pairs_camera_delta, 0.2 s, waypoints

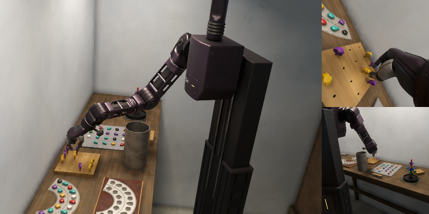R -366 173 1532, -16 80 58, -95 4 -32, 6, tips 12 26 105, 13 53 105, 5 37 62, -8 34 56, -17 33 50. Base. Camera 1740, 10 -91 -41

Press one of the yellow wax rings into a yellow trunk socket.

position x=-2 y=+18 z=+8 rotation rx=+0.0 ry=+0.3 rz=+0.3 grip=+6 thumb thumb_x=+0 thumb_y=-4 thumb_z=-1 index index_x=-1 index_y=+4 index_z=+0 middle middle_x=+0 middle_y=+0 middle_z=+0 ring ring_x=+0 ring_y=-1 ring_z=+0 little little_x=-1 little_y=+0 little_z=+0 | base forward=+1 left=+0 turn_left=+0.0
